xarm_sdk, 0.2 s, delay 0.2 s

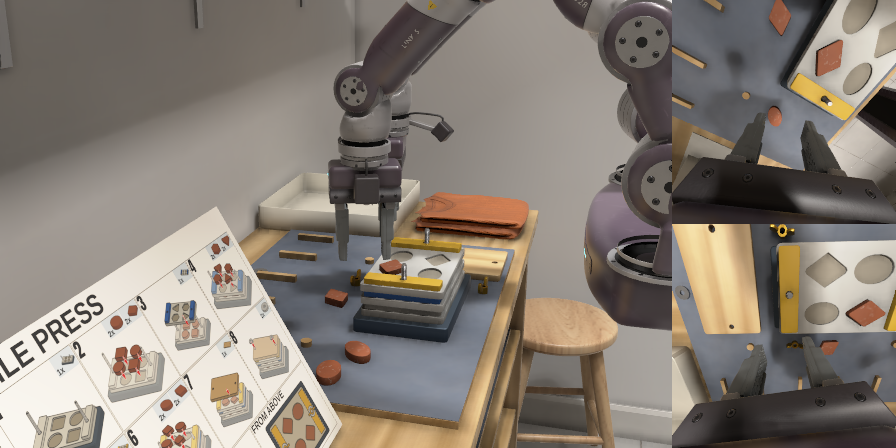R 464 -91 142, -1 0 -100, -16 99 0, 49. L 443 134 152, 0 -1 -100, -94 -34 0, 48. Base. Camera 151 1191 548, 29 -91 -31, -95 -30 -1
right.set_servo_cartesian([463.7, -90.6, 142.3, 179.8, -0.5, -170.7])
right.set_gripper_position(441)
left.set_servo_cartesian([443.2, 133.7, 151.7, 180.0, -0.3, -70.2])
left.set_gripper_position(435)
base.move(0.0, 0.0, 0.0)

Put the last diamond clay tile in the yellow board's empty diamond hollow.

right.set_servo_cartesian([504.1, -19.7, 108.1, 179.4, 0.0, -192.4])
left.set_servo_cartesian([454.9, 219.3, 116.1, 180.0, 0.2, -79.7])
base.move(0.1, 0.0, 0.0)
